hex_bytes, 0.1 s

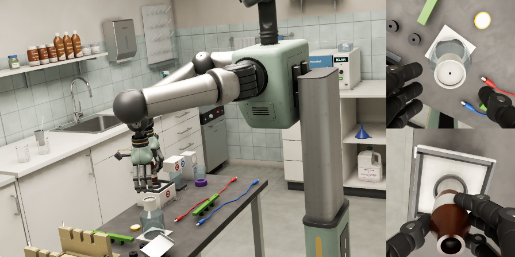R -247 635 1922, 0 100 0, 97 -1 -26, 35, tips 0 -28 144, 23 13 147, 0 25 146, -23 10 146. L -233 584 1601, 0 100 1, 5 -1 100, 61, tips 0 40 145, 23 -38 146, 0 -38 146, -23 -38 146. Base. Camera 792, -3 24 97, 99 11 0

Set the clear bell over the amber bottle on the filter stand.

822814840800800800D638008008008008008008008008008008008007EF7F985A800800800843800800800800800800800800800800800800800800800
